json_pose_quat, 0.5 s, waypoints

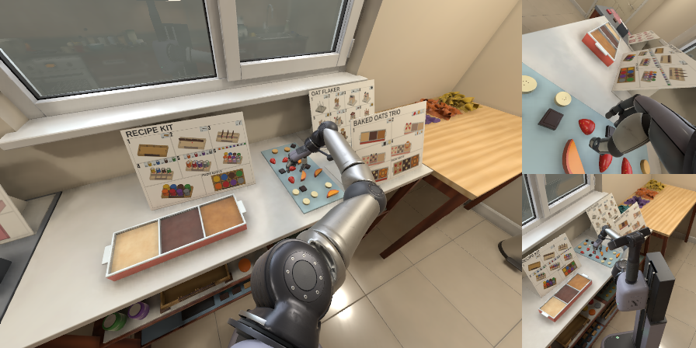R 151 -619 63, 1 -1 -100, 88 48 0, 25, tips 13 14 105, 13 66 105, 5 37 62, -8 34 55. Base. Head -67 45. Camera 80 -78 574, 27 -65 -71, -92 -38 0
{"arm": {"position": [0.151, -0.619, 0.063], "rotation": [0.005, 0.511, 0.860, -0.001], "gripper": 0.025, "thumb": [0.013, 0.014, 0.105], "index": [0.013, 0.066, 0.105], "middle": [0.005, 0.037, 0.062], "ring": [-0.008, 0.034, 0.055]}, "base": [0.000, 0.000, 0.000], "head": [-1.177, 0.788]}

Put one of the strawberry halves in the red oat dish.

{"arm": {"position": [0.150, -0.618, 0.048], "rotation": [0.002, 0.435, 0.900, -0.002], "gripper": 0.026, "thumb": [0.013, 0.013, 0.105], "index": [0.012, 0.066, 0.106], "middle": [0.005, 0.037, 0.063], "ring": [-0.008, 0.033, 0.056]}, "base": [0.000, 0.000, 0.001]}
